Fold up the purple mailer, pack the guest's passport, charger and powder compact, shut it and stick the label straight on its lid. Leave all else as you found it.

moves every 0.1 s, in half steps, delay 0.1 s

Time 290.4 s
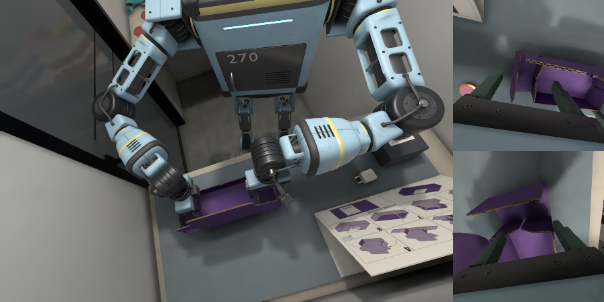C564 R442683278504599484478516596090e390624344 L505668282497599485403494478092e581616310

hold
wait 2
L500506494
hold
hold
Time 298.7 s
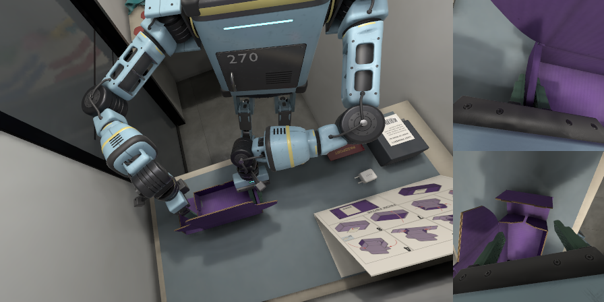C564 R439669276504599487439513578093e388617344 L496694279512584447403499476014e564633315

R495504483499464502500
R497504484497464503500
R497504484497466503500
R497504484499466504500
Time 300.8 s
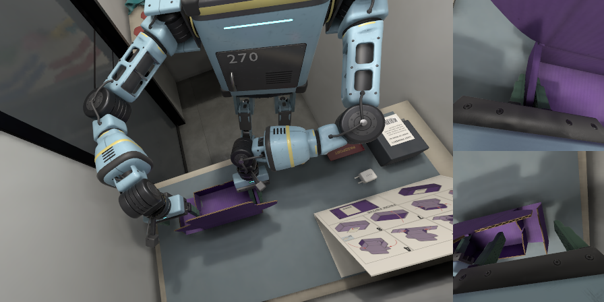C564 R436669265509599487403505476092e394615339 L496694279512584447403499477014e564633315

R496592494
R496588492
R498588493e513532498
R498582493e513528498
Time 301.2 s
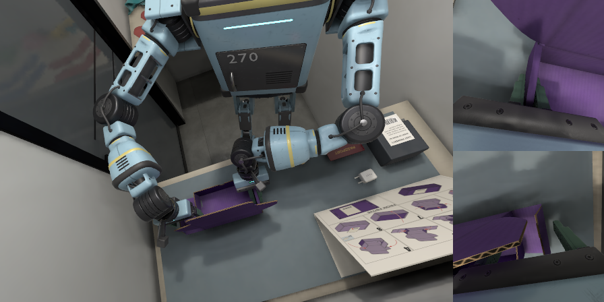C564 R436685265508599488403505475090e396622339 L496694279512584447403499477014e564633315

R504546495500500494500e508520501
R513508498502500488500
R511482498503500484500
R511476500505500480500
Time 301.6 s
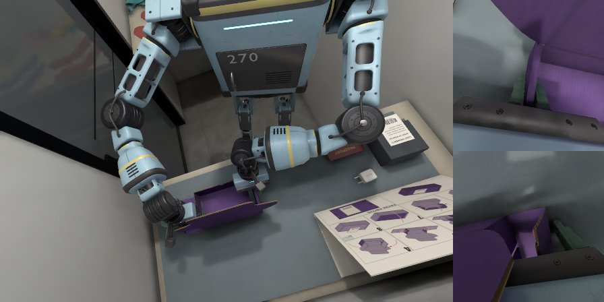C564 R437695265513599489404510475090e398626339 L496694279512584447403499477014e564633315

R511468500497502478500
R515464499490504475500
R519464500487506472500
R523466502485506471500
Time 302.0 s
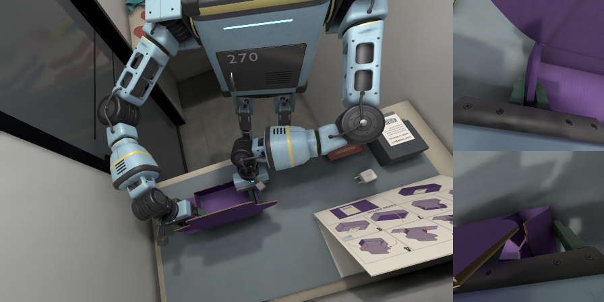C564 R440687265530594485406526476091e391626344 L496694279512584447403499477014e564633315

R528470504487506472500
R528474504487508472500
R527478503486508474500
R523480502488508474500
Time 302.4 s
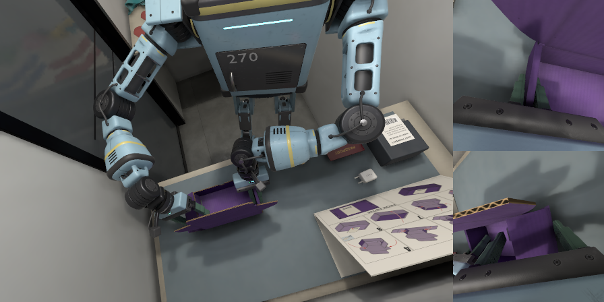C564 R446680267547584473412542477090e385628351 L496694279512584447403499477014e564633315

R521484501490510475500e482508527
R517488500490512475500e482508527
R516492502490510475500
R515496501491510478482
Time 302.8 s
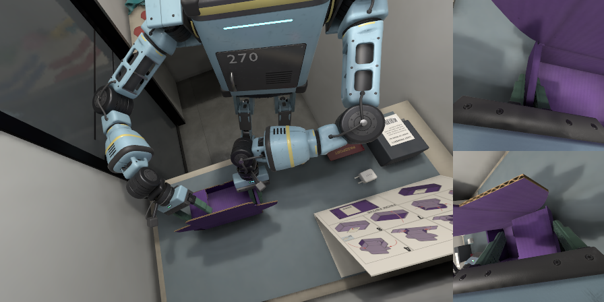C564 R450676268559571462419555479090e382630357 L496694279512584447403499477014e564633315

R503504497495506485500
R489512494498502495470
R490512492501500498500
R494512494502500501500
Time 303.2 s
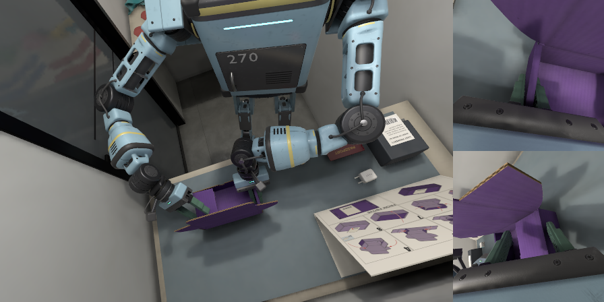C564 R450676268563565457423561480059e381632360 L496694279512584447403499477014e564633314

R498518495498500512500
R501522496495498526497
R503524497496498530500
R501522496493500531495
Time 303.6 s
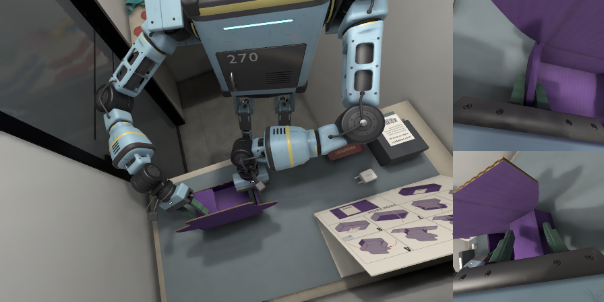C564 R449679268557569455418553479055e381632359 L496694279512584447403499477014e564633315

R501522498493500531500
R501522498493500531494
R498522495494500530500
R499522496495500526493
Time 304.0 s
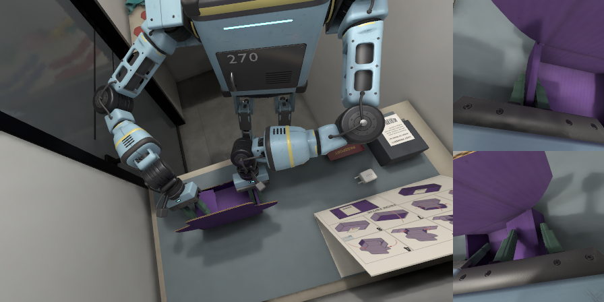C564 R449682268539578450408531476045e382630356 L496694279512584447403499477014e564633315

R496520494497500527500
R498522495497500527497
R496526494496500524500
R496532494497500520500
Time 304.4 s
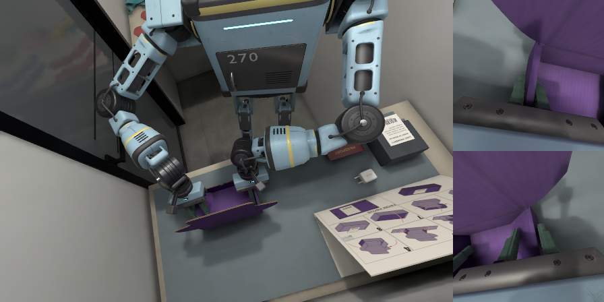C564 R448685268522581446404510475035e385631353 L496694279512584447403499477014e564633315

R495538496498500512500e511508493
R495536496
R493524495
R493512495502500501486
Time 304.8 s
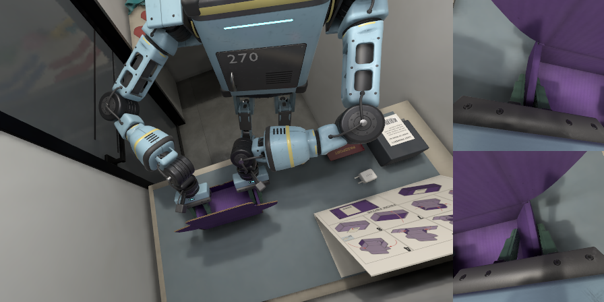C564 R448691267515582444403500475035e387633352 L496694279512584447403499476014e564633315

R491502495
R487498493502500501477
R486496493
R484498492
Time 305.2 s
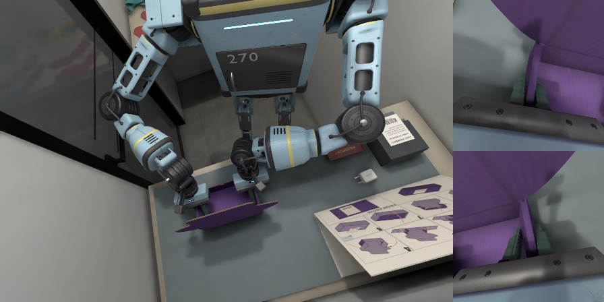C564 R447692267516582445403502475022e386633353 L496694279512584447403499477014e564633315

hold
R496496494
hold
R496498494501500498497
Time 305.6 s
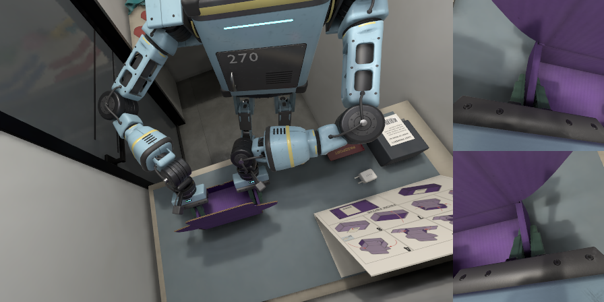C564 R445691267514582445403500475009e386632353 L496694279512584447403499477014e564633315

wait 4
R498512495
R498526495
R498536495
R495546496
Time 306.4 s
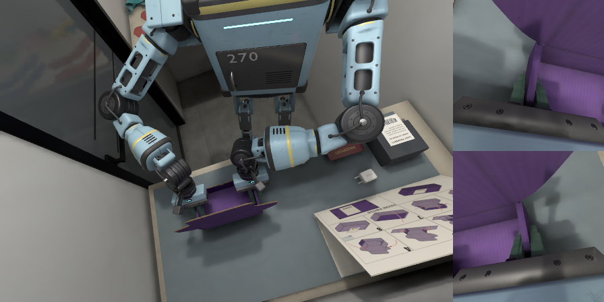C564 R445692267514582444403499475009e387632353 L496694279512584447403499476014e564633315

R495550496501502498504
R495552496503502499510
R495550496503502499504
hold
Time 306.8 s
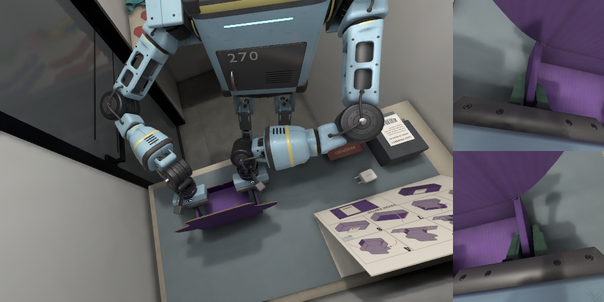C564 R445694267514583445403500475019e387633353 L496694279512584447403499476014e564633315

hold
R499536491
R499536491
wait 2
R499518491494500498507 L506506489493500495508
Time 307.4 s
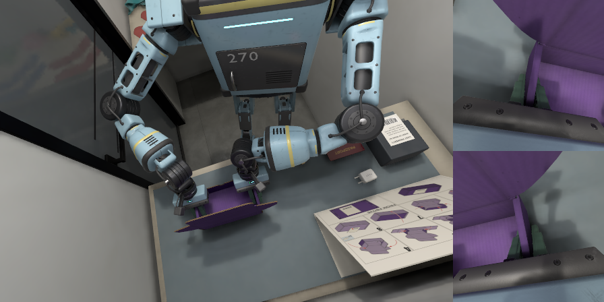C564 R445694267514583447403500475014e387633352 L496694279512584447403499476014e564633315

R500496494494502498510 L505486491493500495510e500486494
R497472501 L501460503491498497500e499476491
R497446514 L495438520e498470493
R494428536496500499500 L490430539498500499500e496470494
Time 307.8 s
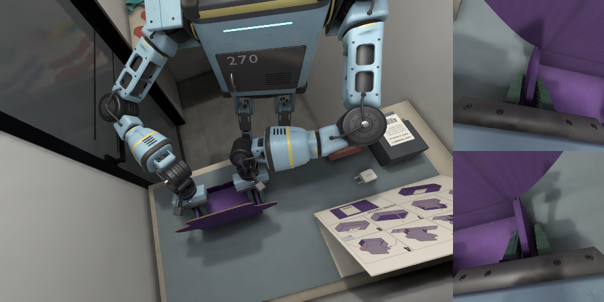C564 R445690268514583446403500476024e384631354 L496688279514583445403500476024e564629313

R490432547502500501505 L490436545504500501505e495476496
R488448540512500502500 L495452538514500503500e503484497
R487462529522500504506 L500468530524500504506e511490498
R486474522530498506500 L506480524530500506500e516494497
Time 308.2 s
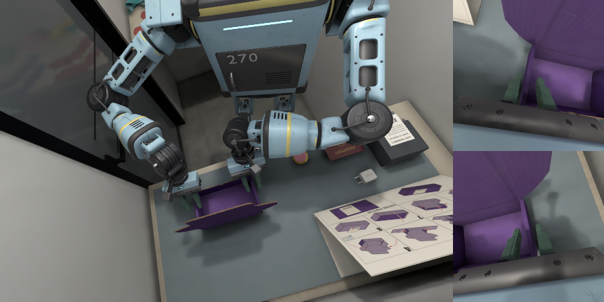C564 R442676276513585449403500476034e379624357 L494674288512586450403499476034e565625312

R485480518533498508505 L505482521531500507505
R487482519535500508500 L505482521531500507500
R488482517533500508500 L506484519531500507500
R492490510521500505500 L504492512520500505500
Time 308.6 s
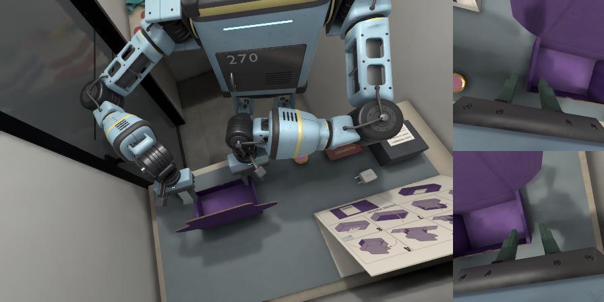C564 R439671280508594468403500476040e381620353 L495670292508594468403500476040e568624311

hold
hold
hold
hold
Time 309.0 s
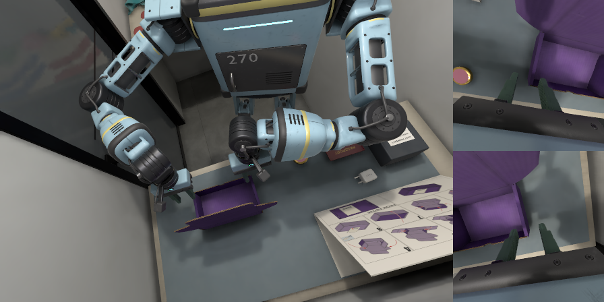C564 R438669281505597477403500476040e382618351 L496669294505597476403499476040e569625311

hold
R501504503
R501504504 L501502504
R501504504
hold
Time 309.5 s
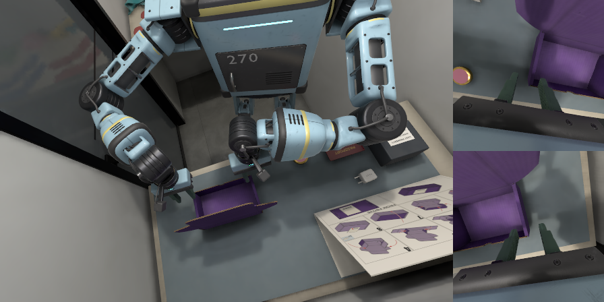C564 R438669282505597476403500476040e382618351 L496669294505597476403499476040e569625311

hold
hold
R503502499 L503504499
R505502498 L505502498 B499498499
R508502496 L508502496 B498497499
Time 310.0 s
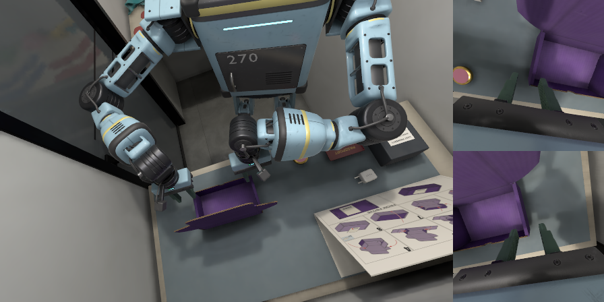C564 R438670282506597477403500476040e382618351 L496669294505597476403499476040e569625311

R508502494 L508502496 B498496498
R513502494501498498500 L512502496502498501500 B498494498
R519502490 L517502493 B497493497
R519502488e515496482 L518502491 B497492497
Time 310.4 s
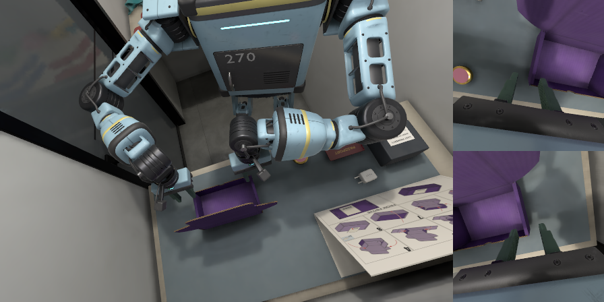C564 R438670282506597477403500475040e382619351 L496669294505597477403499475040e569625312

R521502488500498500500 L520500490 B496491496
R526500486 L525500490500498500500 B496490496
R527502484 L527502489 B495489495
R529500483500498500500 L528502487500498500500 B495489495
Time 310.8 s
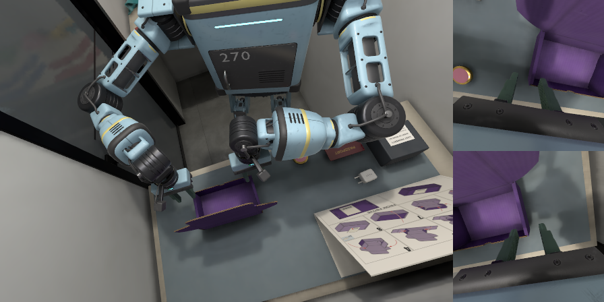C564 R438670282506597477403500476040e381619350 L496669294505597477403499476040e569625314

R531502484 L531500485500498500500 B495488495
R535500480500498500500 L533500486500498500500 B494487494
R535500479500496500500 L533502484501496498500 B494486494
R536500481 L535502485 B494485494
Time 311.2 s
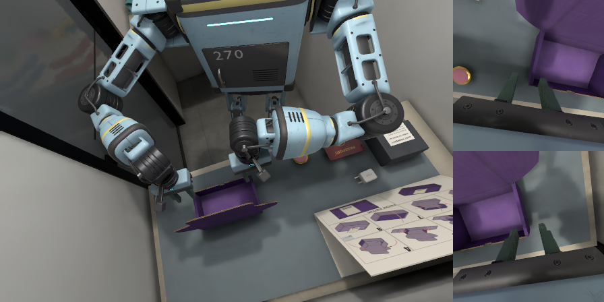C564 R438670282506597477403500475040e381619350 L495669294505597477403500476040e568625316

R537502479500498500500 L536500483500498500500e534492501 B494485494
R538502477500498500500 L538502484500498500500e535492502 B493485493
R540502478 L538500484500498500500 B493485493
R539500480500496500500 L538500484500496500500 B493485493
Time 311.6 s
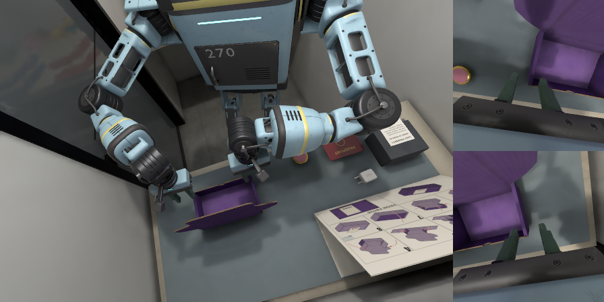C564 R438670282506597477403500476040e381620350 L495669294505597477403500476040e568624319

R537500479 L538500484 B493485494
R538500477500498500500 L538502484500498500500 B494484494
R540500478500498500500 L536502483500498500500 B494484494
R537502479e535492479 L536500483 B494485493
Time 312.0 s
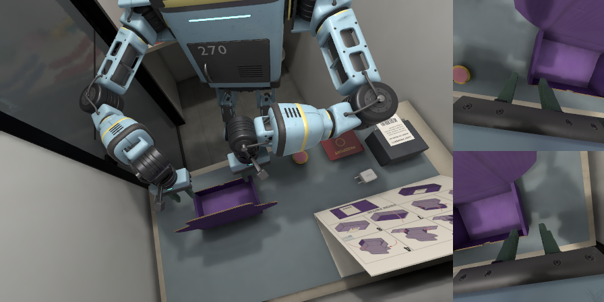C564 R437670282506597477403500476040e381620351 L495669294505597477403499476040e567623323

R535502480500498500500 L536500483500496500500 B494486493
R535498480 L535500485 B494487494
R535502480500496500500 L533502486 B494487495
R532500482 L530500487500498500500 B494488495
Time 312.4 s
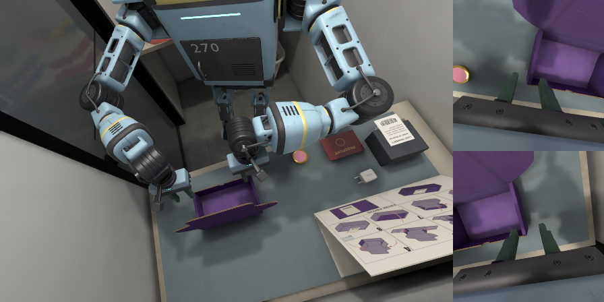C564 R437670282506597477403500476040e382619352 L494669294505597477403499476040e566623326

R529500485 L526500486 B495489495
R526500486498498499500 L526500488 B496489495
R524500485 L525500490500498500500 B496490496
R522500487 L520502490 B496491496
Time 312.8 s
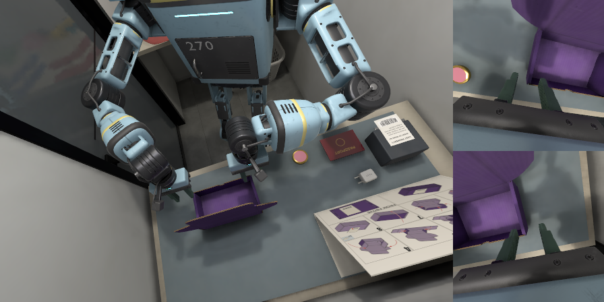C564 R436670282506597477403500476040e383619353 L494669294505597477403499476040e565623329

R519500490 L518500491 B497493497
R518500491500498500500 L515500493500498500500e510490501 B497494498
R512500491 L513500494 B498495498
R510500495 L510500495 B498496498
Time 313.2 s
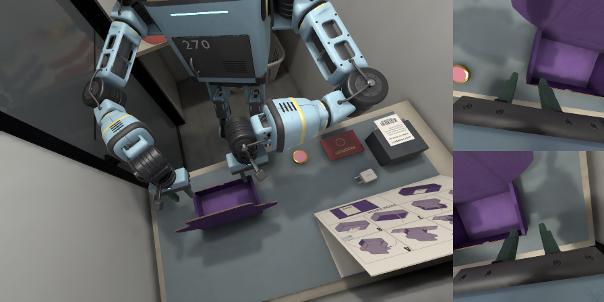C564 R436670282506597477403500475040e384618355 L494669295505597477403499476040e564621331

R505500498
L503502499
R503500499
hold
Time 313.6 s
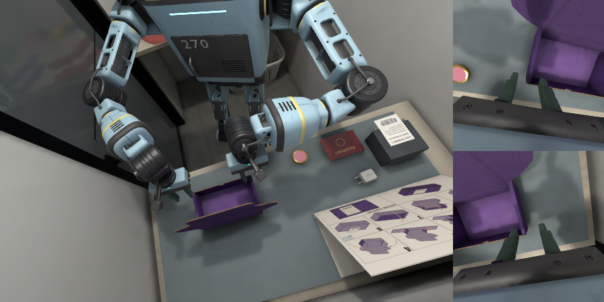C564 R436670282506597477403500476040e384618355 L494669295505597477403499476040e564621332

hold
hold
R489496494 L541506515503524497510
R479492486 L585512530508550496520
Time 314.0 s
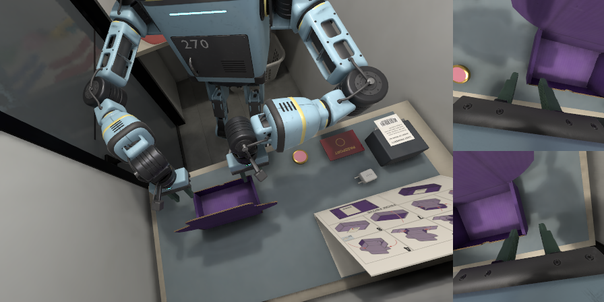C564 R436670282506597477403500476040e385618355 L494669295505597477402500478040e564621332

R478490484 L604512537508558496500
R480490484 L603512539508558496509
R476490483 L599514537508558494500
R474490482 L600514536508560494510
